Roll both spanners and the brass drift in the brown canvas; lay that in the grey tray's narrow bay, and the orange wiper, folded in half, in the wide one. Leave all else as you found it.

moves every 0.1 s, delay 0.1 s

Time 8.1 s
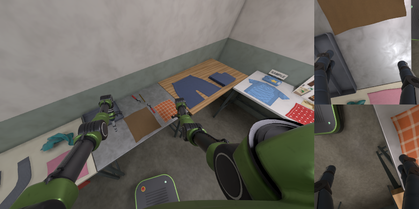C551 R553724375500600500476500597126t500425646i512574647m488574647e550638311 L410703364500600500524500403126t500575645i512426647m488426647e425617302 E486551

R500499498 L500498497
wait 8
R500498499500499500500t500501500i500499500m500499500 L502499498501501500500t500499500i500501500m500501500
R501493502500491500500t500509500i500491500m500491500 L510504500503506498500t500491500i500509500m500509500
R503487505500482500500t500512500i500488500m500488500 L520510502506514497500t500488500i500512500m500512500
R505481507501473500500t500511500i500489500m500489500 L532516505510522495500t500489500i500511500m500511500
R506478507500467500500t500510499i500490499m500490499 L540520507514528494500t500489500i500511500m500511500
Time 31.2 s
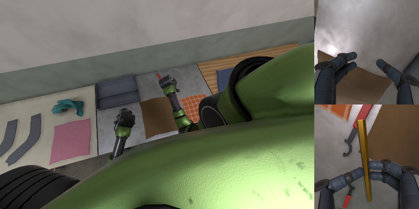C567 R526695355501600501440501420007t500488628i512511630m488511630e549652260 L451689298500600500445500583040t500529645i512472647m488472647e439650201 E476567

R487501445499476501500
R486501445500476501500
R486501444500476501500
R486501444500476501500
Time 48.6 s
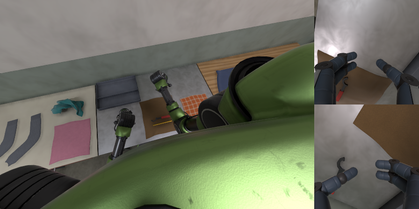C567 R511695375500600500438500422032t500475630i512524630m488524630e537650287 L451689298500600500445500583040t500529645i512472647m488472647e439650201 E476567

R496498566500526500500
R495498566500526500500
R496498562501525500500
R496498554501522499500
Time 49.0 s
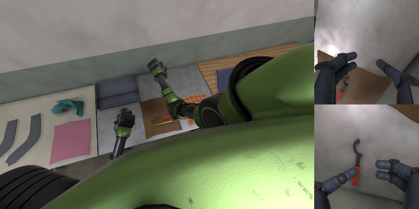C567 R509695394500600499420499440032t500475630i512524630m488524630e530643305 L451689298500600500444500583040t500529645i512472647m488472647e439650201 E476567

R498498540501517499500
R499498522
hold
hold
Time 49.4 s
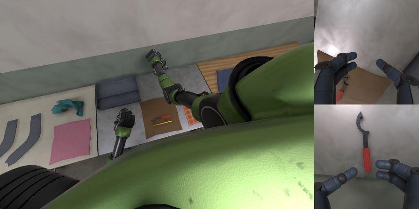C567 R508695409500600500409500459032t500475630i512524630m488524630e524632322 L451689297500600500444500583040t500529645i512472647m488472647e439650200 E476567

hold
hold
R500509499
R500520499
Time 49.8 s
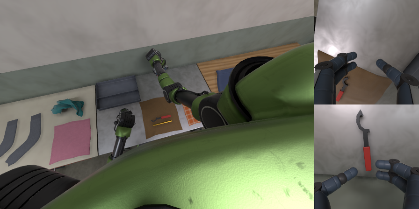C567 R508695410500600500409500460032t500475630i512524630m488524630e524632323 L451689297500600500445500583040t500529645i512472647m488472647e439650201 E476567

R500531498
R500535497
R500534497
R501530497
